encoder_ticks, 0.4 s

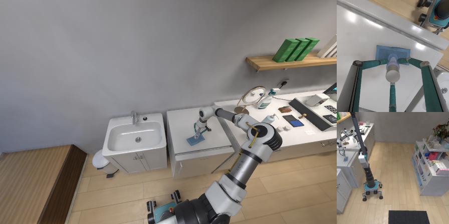R joints -29 131 3 91 -50 59 109, 515 -438 958, 0 0 -100, 27 96 0, 31, tips 0 -22 198, 19 11 199, -20 10 198. Torso joints 331. Base. Head -17 49. Camera 96 -34 1854, 63 -19 -75, -30 -95 0
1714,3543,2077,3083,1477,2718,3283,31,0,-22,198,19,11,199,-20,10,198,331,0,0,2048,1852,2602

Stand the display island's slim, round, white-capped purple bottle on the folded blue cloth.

1698,3541,2077,3086,1473,2699,3285,16,0,-7,194,-4,-2,189,4,-2,189,331,0,0,2048,1851,2602
